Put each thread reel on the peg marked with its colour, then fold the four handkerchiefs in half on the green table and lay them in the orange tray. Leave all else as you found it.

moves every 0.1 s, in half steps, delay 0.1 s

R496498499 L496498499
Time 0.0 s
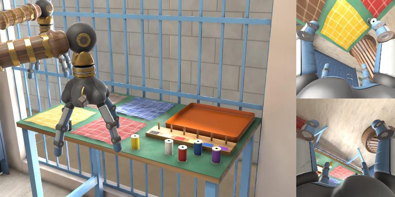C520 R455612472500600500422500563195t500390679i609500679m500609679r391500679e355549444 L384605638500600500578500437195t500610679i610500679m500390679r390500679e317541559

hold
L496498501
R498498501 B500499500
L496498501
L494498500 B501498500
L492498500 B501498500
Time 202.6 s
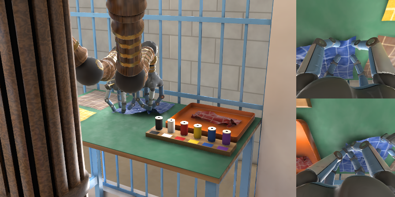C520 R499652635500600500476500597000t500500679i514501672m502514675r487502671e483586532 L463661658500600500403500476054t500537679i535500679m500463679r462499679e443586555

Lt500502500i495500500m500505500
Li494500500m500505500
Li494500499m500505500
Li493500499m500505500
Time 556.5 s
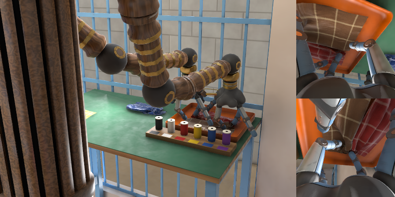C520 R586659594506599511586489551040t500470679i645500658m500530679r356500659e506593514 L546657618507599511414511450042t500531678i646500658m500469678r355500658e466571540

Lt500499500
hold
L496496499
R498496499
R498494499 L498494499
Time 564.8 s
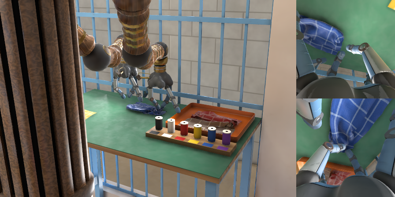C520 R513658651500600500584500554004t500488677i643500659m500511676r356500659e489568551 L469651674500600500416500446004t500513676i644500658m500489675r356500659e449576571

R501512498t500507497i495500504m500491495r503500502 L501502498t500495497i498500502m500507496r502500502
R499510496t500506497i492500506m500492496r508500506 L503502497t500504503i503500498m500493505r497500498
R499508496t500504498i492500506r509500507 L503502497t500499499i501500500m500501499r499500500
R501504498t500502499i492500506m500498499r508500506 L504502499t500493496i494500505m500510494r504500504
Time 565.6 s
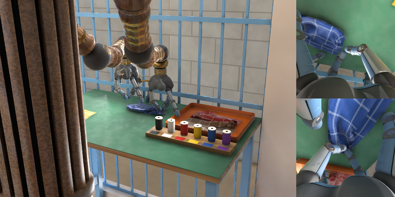C520 R514661651501600499584500554000t500490677i628500670m500509676r364500666e491565553 L470653675500600500416500446000t500510676i641500662m500492674r362500665e449575572

R511500503504500501500t500499501i502500499m500503502r499500499 L501502498t500505503i505500496r495500496
R511498501504500501500t500499501i507500496r498500498 L503502497m500496502r495500496
R510498499504500501500i509500495m500502501r496500497 L507504496r496500496
R512498499i508500495r498500498 L513504494
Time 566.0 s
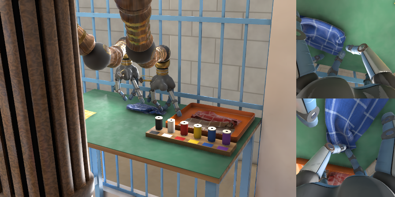C520 R516661653501600501584499554003t500489678i633500668m500511677r362500664e492565553 L471654675500600500416500446009t500515679i645500658m500486679r357500660e449575572

R512500499i506500495m500501501 L516506491
R511500501502500499500t500499500i505500496m500501501r498500498 L521508492r495500496
R511500501 L521508492
R512500499501500498500i503500497 L519508493r497500497
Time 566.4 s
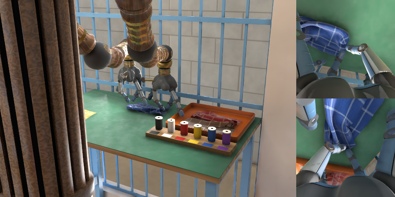C520 R519661654500600502584499554005t500488678i640500662m500513678r360500662e493564554 L475656674500600500416500446010t500515679i646500658m500485679r354500658e450575572

R512500499i502500498r498500498 L518508491
R513500501t500497501i505500495m500502501r495500496 L517508493
R511500501504500499500i505500496 L513510494
R509500502t500496501 L507510496
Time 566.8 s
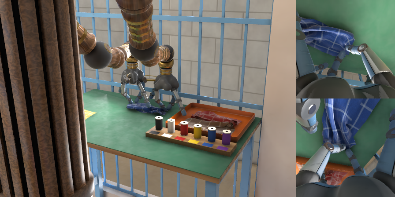C520 R521661655501600503584497554009t500486679i645500658m500514679r354500658e495564554 L479659673500600500416500446010t500515679i646500658m500485679r354500657e450574573

R506500500501500498500m500501500 L503510497e505492509
R509500502503500497500 L501512498
R507500502 L501508498
R507500502503500497500 L499502498
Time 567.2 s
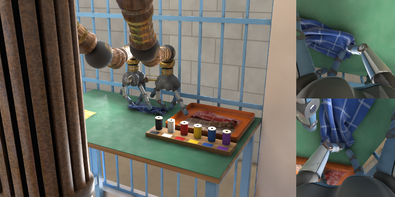C520 R523661656502600505584496554012t500483679i646500657m500515679r354500658e495563554 L480661672500600500416500446009t500515679i646500658m500485679r354500657e451574573

R507500504t500501500 L501500502502500499500
R509500504503500497500t500502500 L504500505
R509500504t500502500 L504500507502500499500
R509500504503500497500t500502500 L504500507503500497500
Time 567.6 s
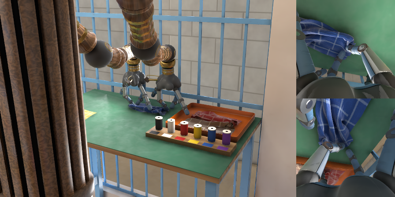C520 R525661657504600506584494554011t500484679i646500657m500515679r354500658e496562555 L480661674500600501416500446009t500515679i646500658m500485679r354500657e451573574

R509502504 L506500507
R507502502504500499500t500502499 L506500509504500499500
R507502502504500499500 L506502509504500499500
R507500502503500497500 L506500509
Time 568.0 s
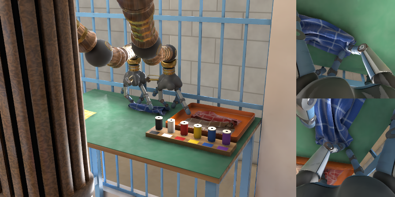C520 R526661659504600508584492554010t500485679i646500657m500515679r354500658e497562555 L482661676501600503416503446010t500515679i646500658m500485679r354500657e451572575

R509500504503500497500 L506500509503500497500
R507500502503500497500 L505500509
R504498501 L504500507503500497500
R502498499 L506500507
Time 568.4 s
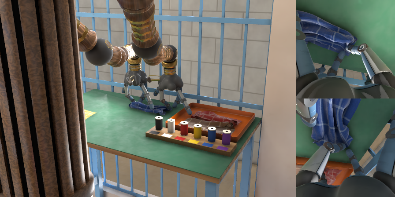C520 R528661660506599510584490554010t500486679i646500657m500515679r354500658e498562556 L483661678503600504416505446009t500515679i646500658m500485679r354500657e451572576

R501500498502500499500 L506500509504500499500
L506500509
L504500507503500497500t500501500
L505500509503500497500
